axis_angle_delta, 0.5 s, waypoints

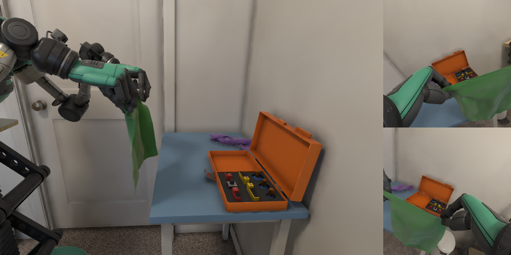R 489 -122 1063, 32 33 -89, 94 -4 33, 0, tips 14 38 126, 25 49 125, 7 51 127, -10 43 56, -22 41 51. L 499 71 1048, 33 -31 -89, -94 -2 -33, 0, tips 14 -38 126, 25 -49 125, 6 -52 127, -10 -43 56, -22 -42 51. Base. Camera 584 -630 1175, 11 94 -31, 99 -11 3

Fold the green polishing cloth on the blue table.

right position: -0.7 -0.2 -3.0; rotation: 0.11 0.73 0.67 1.4; thumb: 0.1 1.5 -0.5; index: -0.3 -0.7 -0.3; middle: -0.1 -0.8 -0.4; ring: 0.0 0.0 0.0; little: 0.0 0.0 0.0
left position: -1.9 0.0 -2.9; rotation: 0.11 0.74 0.66 1.4; thumb: 0.1 -1.5 -0.5; index: -0.3 0.7 -0.3; middle: -0.1 0.8 -0.4; ring: 0.0 0.1 0.0; little: 0.0 0.0 0.0
base: 0.0 0.0 0.0
